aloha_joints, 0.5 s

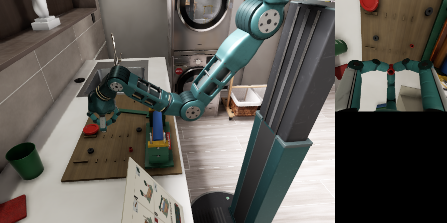R joints -4 29 98 -22 -82 -159, 598 -23 189, 12 -9 -99, -90 40 -15, 11, tips 0 -14 135, 12 7 136, -12 7 136. Torso joints 835. Base. Camera 408 619 672, -7 -83 -56, -99 10 -2
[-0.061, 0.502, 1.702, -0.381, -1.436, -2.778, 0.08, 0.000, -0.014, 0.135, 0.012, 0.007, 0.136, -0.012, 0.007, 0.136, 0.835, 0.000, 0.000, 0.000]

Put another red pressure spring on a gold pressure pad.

[-0.168, 0.293, 2.225, -0.389, -1.858, -2.819, 0.00, 0.000, -0.012, 0.135, 0.005, 0.002, 0.131, -0.004, 0.003, 0.131, 0.835, 0.000, 0.000, 0.000]
